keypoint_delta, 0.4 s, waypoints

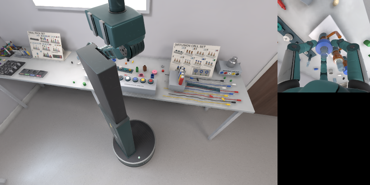R -359 860 996, 0 100 0, -99 0 -14, 44, tips 0 -30 152, 27 16 152, -26 15 153. Base. Camera 986, -3 79 62, 100 3 0

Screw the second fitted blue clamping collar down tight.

R500500499502499514496499486t500497500i503501500m497501500 B500500500
